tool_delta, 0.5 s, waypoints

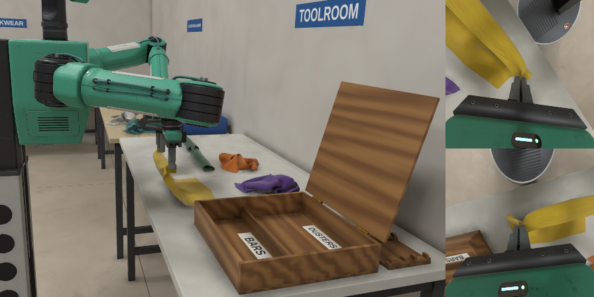R -151 394 1332, 1 100 1, -25 -1 97, 2. L -215 396 1545, 1 100 -1, -86 1 51, 3. Base. Camera 1378, 1 24 97, 100 -4 0

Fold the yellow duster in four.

R528499502500500500498 L519520501500500500497 B500500500
